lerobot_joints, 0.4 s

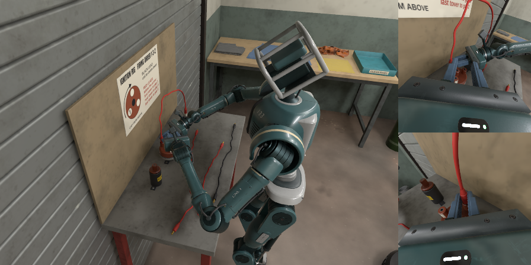R joints 53 43 -76 90 -97 8 -20, 587 -73 120, 61 72 -32, 76 -64 1, 14. L joints 37 35 -49 110 -114 29 -14, 507 -5 211, 48 -85 -23, -87 -50 0, 32. Torso joints 477. Base. Camera 139 994 1012, 19 -78 -60, -97 -25 2
{"right_j1.pos": 53.3, "right_j2.pos": 42.7, "right_j3.pos": -75.6, "right_j4.pos": 90.5, "right_j5.pos": -97.4, "right_j6.pos": 7.9, "right_j7.pos": -20.4, "right_grip.pos": 13, "left_j1.pos": 36.9, "left_j2.pos": 35.2, "left_j3.pos": -48.7, "left_j4.pos": 109.5, "left_j5.pos": -114.1, "left_j6.pos": 29.3, "left_j7.pos": -14.3, "left_grip.pos": 29, "t1.pos": 476.5, "forward.pos": 0.0, "left.pos": 0.0, "turn_left.pos": 0.0}

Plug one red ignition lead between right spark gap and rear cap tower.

{"right_j1.pos": 53.3, "right_j2.pos": 42.9, "right_j3.pos": -75.0, "right_j4.pos": 91.0, "right_j5.pos": -99.1, "right_j6.pos": 8.6, "right_j7.pos": -18.7, "right_grip.pos": 0, "left_j1.pos": 36.8, "left_j2.pos": 35.2, "left_j3.pos": -48.7, "left_j4.pos": 109.7, "left_j5.pos": -114.3, "left_j6.pos": 29.2, "left_j7.pos": -14.3, "left_grip.pos": 29, "t1.pos": 476.8, "forward.pos": -0.1, "left.pos": -0.1, "turn_left.pos": 0.0}
